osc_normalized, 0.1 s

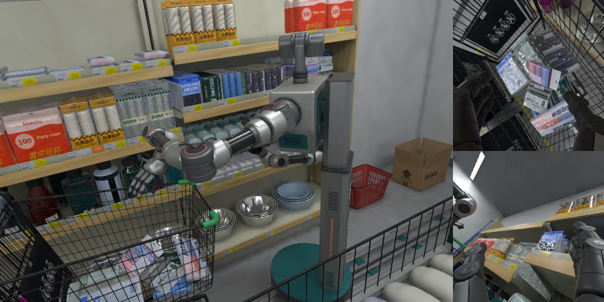R 346 8 1036, 48 42 77, -9 -85 52, 126, tips 0 -75 145, 23 74 147, 0 74 147, -23 74 147. L 569 511 945, 33 46 -82, 12 -88 -45, 110, tips 0 65 145, 23 -63 147, 0 -63 147, -23 -63 147. Base. Camera -245 1281 1518, 44 -81 -38, -89 -44 -10

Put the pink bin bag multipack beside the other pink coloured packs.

[0.000, 0.000, 0.000, 0.000, 0.000, 0.000, -1.00, 0.000, 0.000, 0.000, 0.000, 0.000, 0.000, 0.000, 0.000, 0.000, 0.000, 0.000, 0.000, 0.010, -0.008, -0.120, 0.000, 0.000, 0.000, -0.75, 0.000, 0.000, 0.000, 0.000, 0.000, 0.000, 0.000, 0.000, 0.000, 0.000, 0.000, 0.000, 0.000, 0.000, 0.000]
